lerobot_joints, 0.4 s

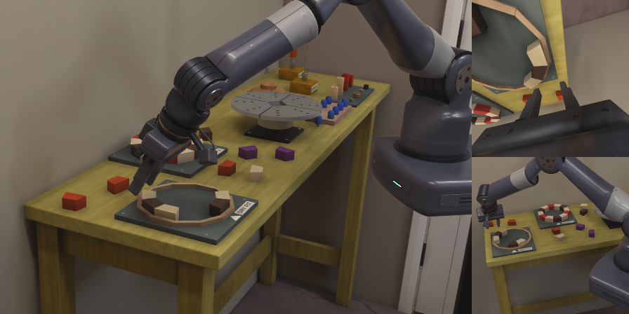R joints -21 60 54 -30 52 71, 704 150 76, 39 -28 -88, 56 83 -1, 40. Torso joints 541. Base. Camera 807 1270 552, -22 -91 -35, -98 22 5
{"j1.pos": -20.8, "j2.pos": 60.5, "j3.pos": 54.5, "j4.pos": -30.3, "j5.pos": 52.1, "j6.pos": 71.2, "grip.pos": 36, "t1.pos": 541.0, "forward.pos": 0.0, "left.pos": 0.0, "turn_left.pos": 0.0}

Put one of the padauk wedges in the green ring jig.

{"j1.pos": -14.6, "j2.pos": 71.2, "j3.pos": 35.9, "j4.pos": -29.5, "j5.pos": 52.7, "j6.pos": 59.6, "grip.pos": 36, "t1.pos": 541.0, "forward.pos": 0.0, "left.pos": -0.1, "turn_left.pos": 0.0}
